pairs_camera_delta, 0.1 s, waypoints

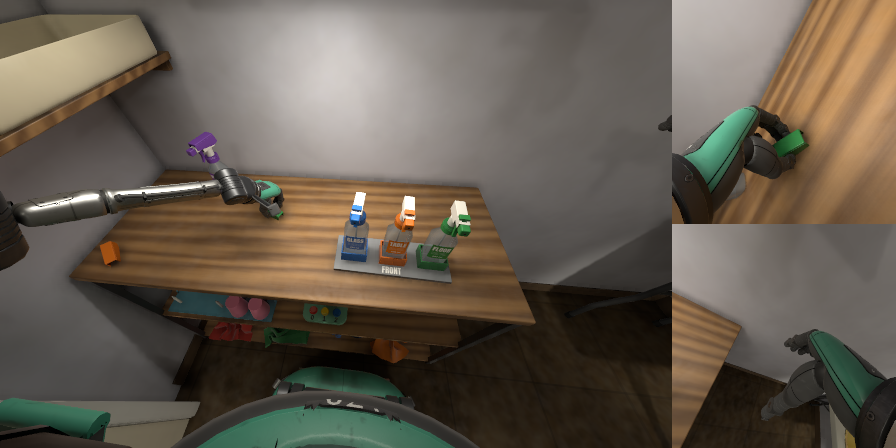R 545 -123 338, 1 62 78, 28 -75 60, 96, tips 15 -12 123, 21 106 124, 4 106 125, -13 107 122, -28 104 102. L -203 -43 710, -17 53 83, -47 69 -55, 23, tips 15 -29 124, 24 -66 126, 6 -67 125, -10 -40 66, -21 -39 59. Base. Camera 545, -1 -62 -78

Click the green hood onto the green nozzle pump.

R: position x=+0 y=+0 z=+1 rotation rx=+0.1 ry=+0.1 rz=+0.0 thumb thumb_x=+0 thumb_y=+0 thumb_z=+0 | L: position x=+0 y=+1 z=+0 rotation rx=+0.0 ry=+0.4 rz=-0.3 grip=-16 thumb thumb_x=+2 thumb_y=-21 thumb_z=-6 index index_x=-1 index_y=+11 index_z=-3 middle middle_x=+0 middle_y=+9 middle_z=-3 ring ring_x=+0 ring_y=+0 ring_z=-5 little little_x=+1 little_y=+0 little_z=-4 | base forward=+0 left=+0 turn_left=+0.0
